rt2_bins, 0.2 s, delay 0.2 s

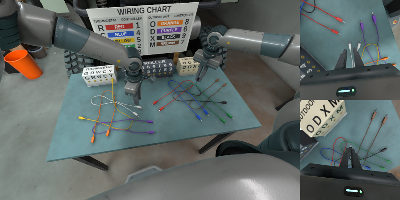R 544 -476 88, 0 -1 -100, -85 -52 1, 11. L 513 -87 81, 0 0 -100, -82 57 0, 25. Base. Camera 125 -26 632, 55 -18 -82, -32 -95 0

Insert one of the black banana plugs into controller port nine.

0 154 158 126 128 128 181 255 128 128 128 128 128 128 206 128 128 128
